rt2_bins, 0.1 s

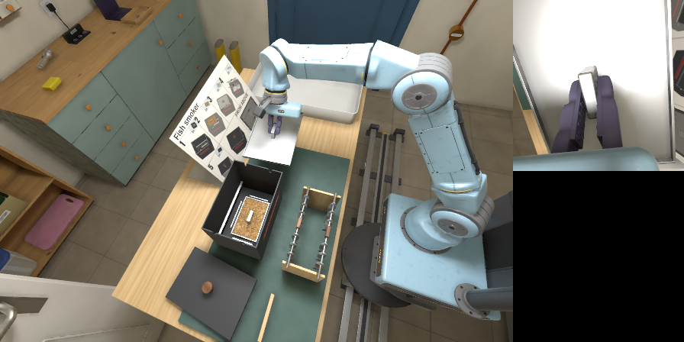R 626 -51 237, -2 42 -91, 100 6 0, 12. Camera 464 389 785, 25 -45 -86, -94 -34 -9

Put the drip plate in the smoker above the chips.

0 130 146 130 128 128 127 255
